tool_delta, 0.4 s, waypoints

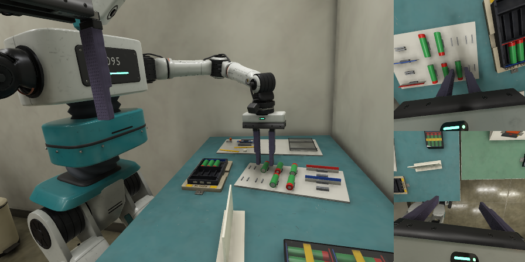R -166 31 247, 0 100 0, -46 0 -89, 128. L 201 293 699, 0 100 0, -88 0 47, 31. Base. Camera 329, -2 23 97, 99 10 0

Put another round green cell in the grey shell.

R500500500 L500499509500500500480 B500500500
